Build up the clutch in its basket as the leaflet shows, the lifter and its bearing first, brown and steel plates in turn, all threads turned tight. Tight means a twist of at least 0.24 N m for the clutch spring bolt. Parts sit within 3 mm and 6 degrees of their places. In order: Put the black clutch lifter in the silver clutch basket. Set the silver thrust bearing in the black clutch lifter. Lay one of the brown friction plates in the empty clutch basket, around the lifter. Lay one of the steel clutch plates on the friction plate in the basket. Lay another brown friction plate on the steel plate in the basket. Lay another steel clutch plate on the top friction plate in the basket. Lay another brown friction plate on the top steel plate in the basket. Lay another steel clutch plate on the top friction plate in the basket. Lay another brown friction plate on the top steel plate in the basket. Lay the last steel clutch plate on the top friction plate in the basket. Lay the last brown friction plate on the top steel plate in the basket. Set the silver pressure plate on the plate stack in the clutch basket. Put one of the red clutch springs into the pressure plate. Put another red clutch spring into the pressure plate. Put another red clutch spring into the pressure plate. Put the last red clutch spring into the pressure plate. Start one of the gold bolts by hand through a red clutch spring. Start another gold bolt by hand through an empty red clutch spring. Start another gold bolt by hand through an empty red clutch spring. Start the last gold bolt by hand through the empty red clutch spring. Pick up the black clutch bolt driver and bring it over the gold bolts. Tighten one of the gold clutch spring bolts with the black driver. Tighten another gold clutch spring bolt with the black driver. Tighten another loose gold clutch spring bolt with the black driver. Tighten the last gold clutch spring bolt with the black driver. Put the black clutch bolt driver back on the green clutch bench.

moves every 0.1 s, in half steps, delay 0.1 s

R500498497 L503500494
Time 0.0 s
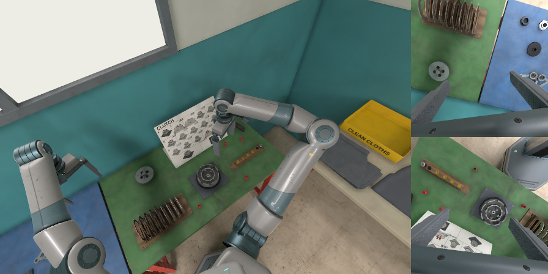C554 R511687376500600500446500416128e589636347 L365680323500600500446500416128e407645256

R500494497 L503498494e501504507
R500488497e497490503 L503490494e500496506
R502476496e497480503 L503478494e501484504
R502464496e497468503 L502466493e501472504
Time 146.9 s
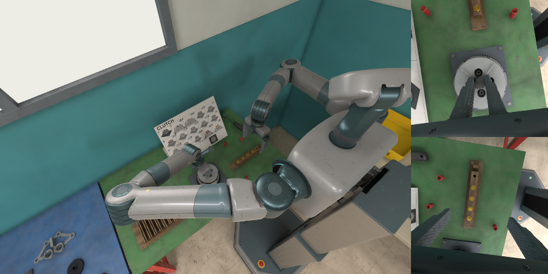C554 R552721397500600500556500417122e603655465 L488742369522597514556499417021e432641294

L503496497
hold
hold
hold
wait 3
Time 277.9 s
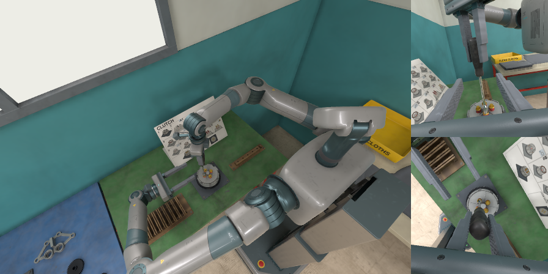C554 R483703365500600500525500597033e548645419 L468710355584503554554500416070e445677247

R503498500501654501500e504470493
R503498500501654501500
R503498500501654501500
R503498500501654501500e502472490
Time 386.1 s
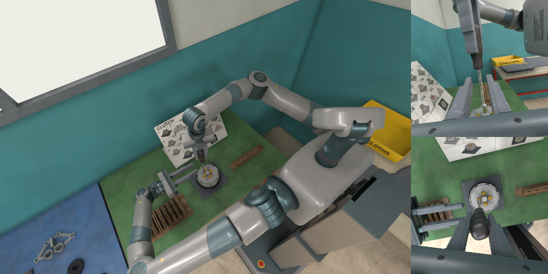C554 R483696365500600500597500525033e549638418 L475710360584500553553500416026e444679248

L553496533
L547498527
L533498518
hold
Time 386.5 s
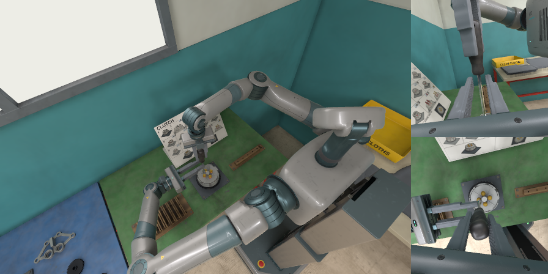C554 R483696365500600500597500525033e549638418 L483710365584500554554500416026e444681250

hold
L504498502500500500474
L503498500
hold
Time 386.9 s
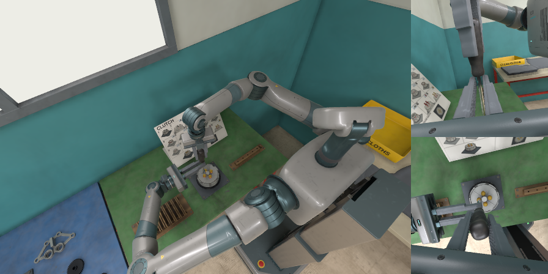C554 R483696365500600500597500525033e549638418 L485710366584500554554500416006e443682251

hold
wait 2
R504498499500500500513
hold
hold
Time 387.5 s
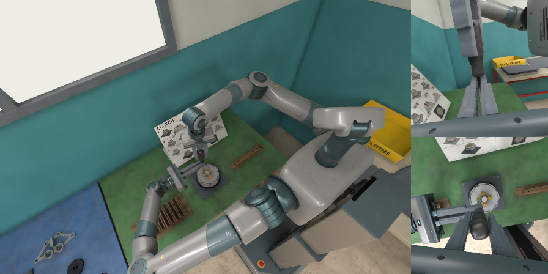C554 R483696365500600500597500525045e549638418 L485710366584500554554500416006e443682251

hold
R504470499
R504424499e509446480
R507382502e516414471
R514364503e526398470
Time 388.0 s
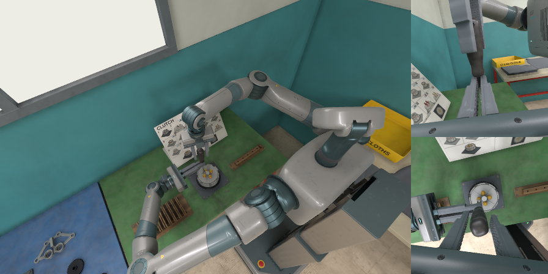C554 R483692365500600500597500525046e549635417 L485710366584500554554500416006e443682251

R539388510e543402493
R574438521e560428534
R609488535e573460574 L496498498500500503500
R634522544e580488600 L483500494501504507500
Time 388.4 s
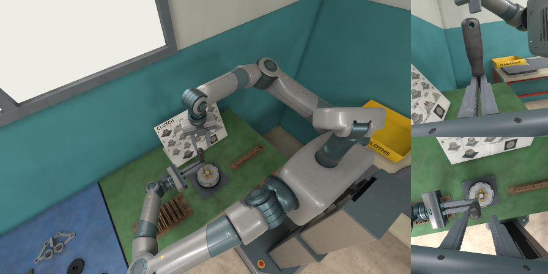C554 R487674366500600500597500525046e556619416 L485710366584500554554500416006e443682251

R646538547e584504607 L491502514504512519500
R650546546e586514606 L524506552506524533500
R650550546e587518599 L558508591507534548500
R651550547e590520593 L581510616508538555500
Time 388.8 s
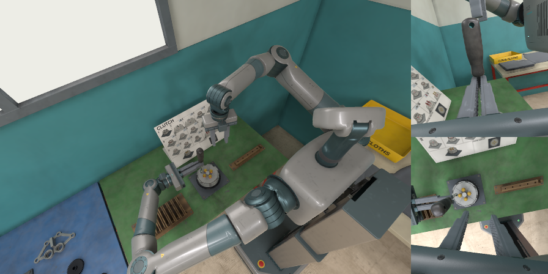C554 R508678373499600500597501525046e570618432 L483711368587506549549505413006e442684255

R653550549 L587510627509540560500
R654548547e591540588 L587512627509540560500e467516698
R653548546 L585510626509540560500
R651548544 L582510626508540561500
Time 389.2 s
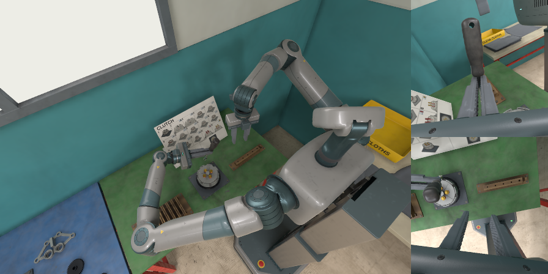C554 R532686380499600500597501525046e585620446 L496713387590531530524521405006e436692282

R626542538 L581510627511540561500
R584528522 L579510628511540561500
L578510630511540561500e541440725
R514504500 L577510628509540560500e560428721
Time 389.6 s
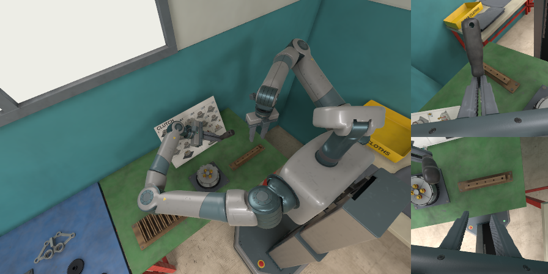C554 R552693386499600500597501525046e599626456 L510715407580559512493529405006e437688316

R504500499 L574508628509540560500
R503498500500500500500 L574508628509540560500
L566506614510534554500
R504498499 L550502585507526540500
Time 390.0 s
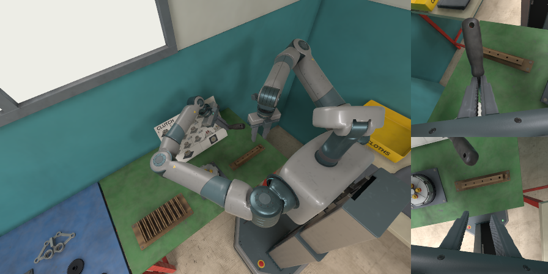C554 R554694386500600500597500525046e600626457 L521717427559581500463527411006e448676351

L534500556505516528500
L521500537504512519500
L517500530504510516500
L517500530504510516500
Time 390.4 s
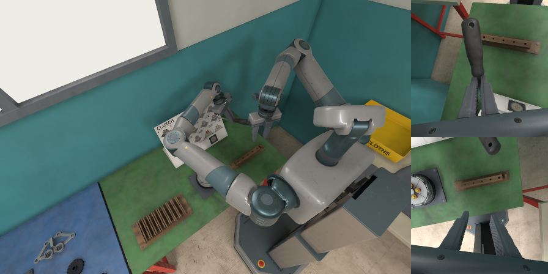C554 R554694387500600500597500524046e600626457 L528718439542591497447521418006e460668368

L519500532502510514500
L519500532502510514500
L519500535502510514500
L519500535504512516500
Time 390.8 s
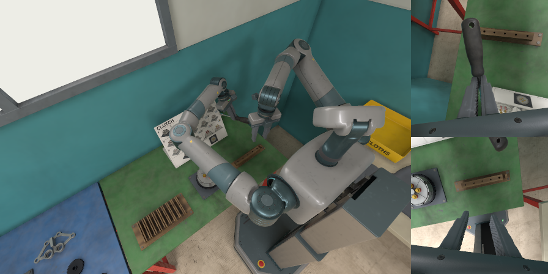C554 R554694386500600500597500524046e600626457 L531718444534594496441518421006e466665374

L519504537504512519500
L520506539504512519500
L519506540504512519500
L519504540502512517500
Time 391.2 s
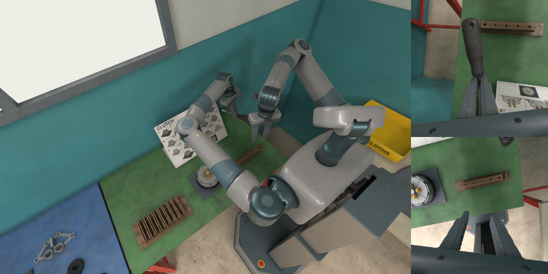C554 R554694386500600500597500524046e600626457 L534719451525597495435513425006e474662381

L518514549504514519500
L520530569505516526500
L516552581506518527500
L507574587505516526500
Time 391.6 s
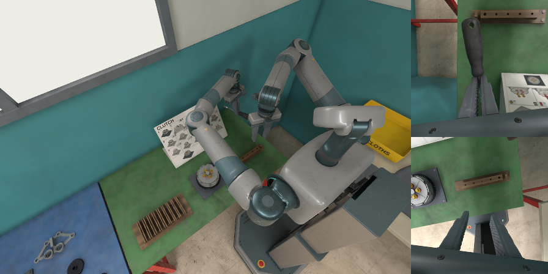C554 R554694386500600500597500524046e600626457 L537721458515599495428507431006e485660388

L496580572504512519500
L491568549502508511500
L488550528
L488538517
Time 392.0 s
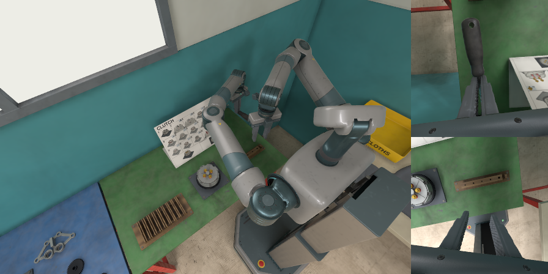C554 R554694387500600500597500524046e600626457 L538733471503600496423499436006e501664396

L487534512
L490534512
L490534512501500501500
L491532511
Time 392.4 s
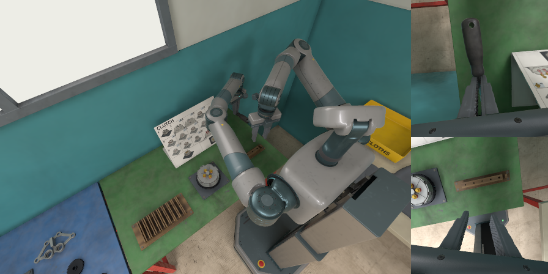C554 R554694386500600500597500524046e600626457 L536740474502600496422499437006e504668397

L490534510
L491532508
L491534508
L493534510
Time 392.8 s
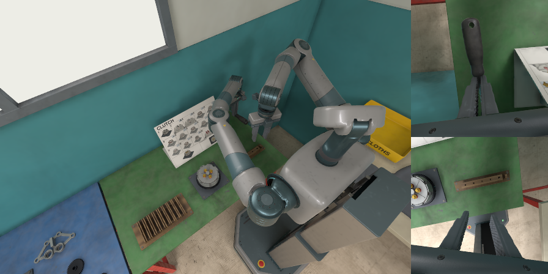C554 R554694387500600500597500524046e600626457 L535745476502600496422499437006e506671398

L491536508
L491534508
L491534505
L494534505
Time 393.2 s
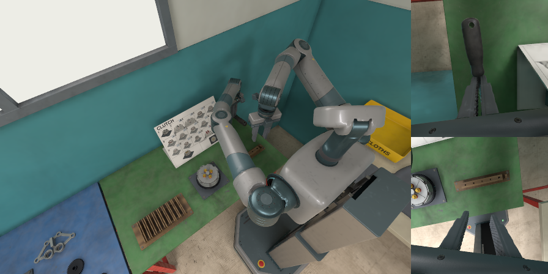C554 R554694387500600500597500524046e600626457 L533751478502600496422499437006e510675398

L496538504
L496538504
L496536501
L497534500
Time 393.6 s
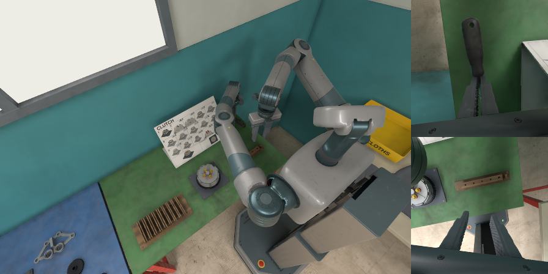C554 R554694387500600500597500524046e600626457 L533758480502600497422499437006e513679399

L497532497
L497532497
L499526496
L499516496
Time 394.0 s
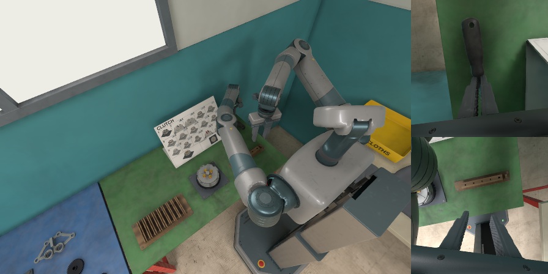C554 R554694387500600500597500524046e600626457 L532763480502600497422499437006e516682399

hold
hold
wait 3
R499500496 L500496494
R495500494 L497494491
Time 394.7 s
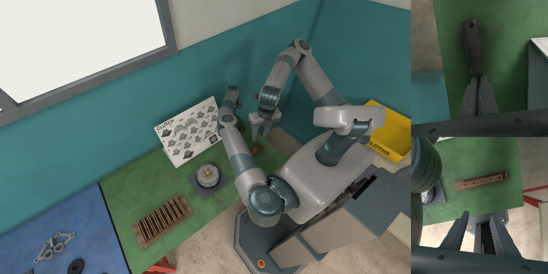C554 R554694387500600500597500524046e600626457 L532766480502600497422499437006e517683399

hold
hold
hold
hold
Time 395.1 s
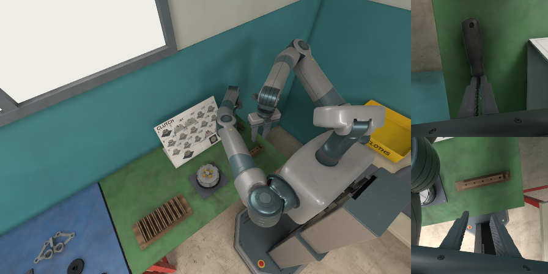C554 R553694386500600500597500524046e599626456 L532766480502600497422499437006e515683399

hold
L500500494
L500504494
L500508494
L499506496
L499504496
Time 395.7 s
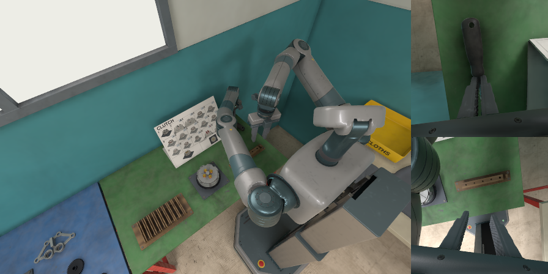C554 R553694386500600500597500524046e599627456 L532767480502600497422499437006e515684399

L499504496
hold
hold
L500498494500500500500
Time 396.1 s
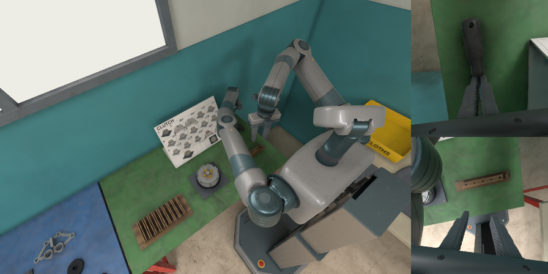C554 R554694386500600500597500524046e599626456 L532767480502600497422499437006e516684399

hold
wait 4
L502498496500500500522
hold
hold
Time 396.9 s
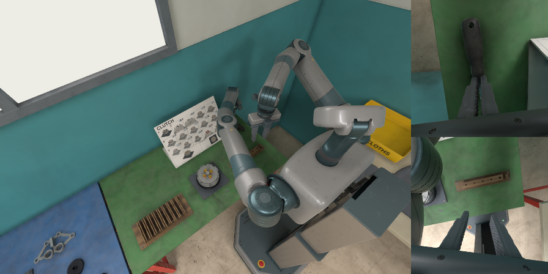C554 R554694386500600500597500524046e599627456 L532767480502600496422499437018e516684399

hold
L500496494503500500500
L499472496
L499434496
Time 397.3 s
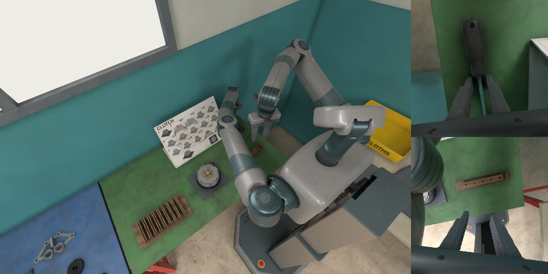C554 R554694386500600500597500524046e599627456 L532768480502600496422499437028e516684399

L499398496500500500500
L500380494
L500398494
L500434494
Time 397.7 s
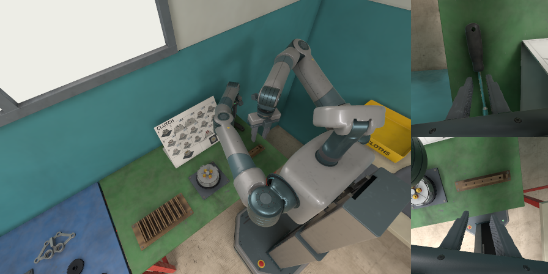C554 R553694386500600500597500524046e599626456 L532755480502600497422499437028e511677399

hold
hold
hold
hold
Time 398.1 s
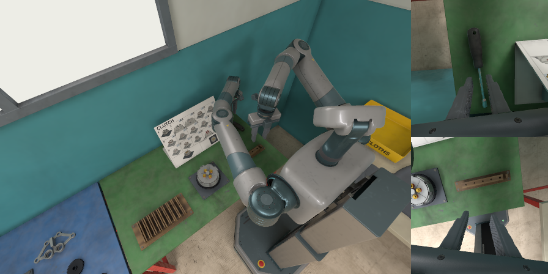C554 R553694386500600500597500524046e599627456 L532747480502600497422499437028e510673399

hold
hold
hold
hold
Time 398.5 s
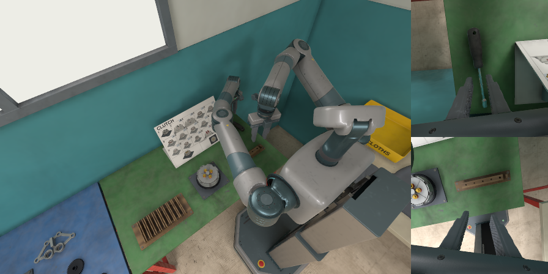C554 R554694386500600500597500524046e599627456 L532747480502600497422499437028e510673399

hold
hold
hold
hold
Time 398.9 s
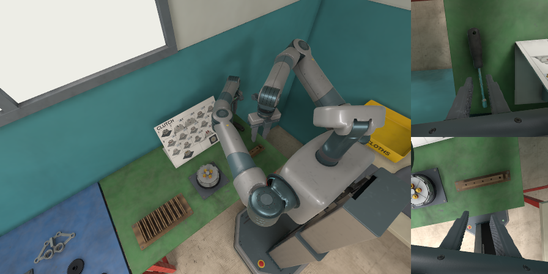C554 R553694386500600500597500524046e599627456 L532747480502600497422499437028e510673399

done
